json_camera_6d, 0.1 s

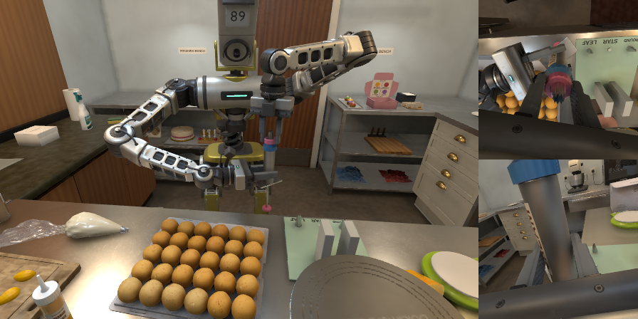R 101 37 775, 99 -7 14, 16 43 -89, 33. L 90 -61 725, 1 90 44, 93 16 -34, 33. Base. Camera 560, 0 -90 -44
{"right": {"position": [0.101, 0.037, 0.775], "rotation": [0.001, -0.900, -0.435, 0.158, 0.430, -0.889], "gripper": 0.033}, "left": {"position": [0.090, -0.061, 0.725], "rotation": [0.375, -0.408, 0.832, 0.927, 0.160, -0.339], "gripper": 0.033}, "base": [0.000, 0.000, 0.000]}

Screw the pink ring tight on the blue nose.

{"right": {"position": [0.101, 0.036, 0.775], "rotation": [0.000, -0.900, -0.435, 0.159, 0.429, -0.889], "gripper": 0.000}, "left": {"position": [0.090, -0.061, 0.726], "rotation": [0.515, -0.378, 0.770, 0.857, 0.221, -0.465], "gripper": 0.000}, "base": [0.000, 0.000, 0.000]}
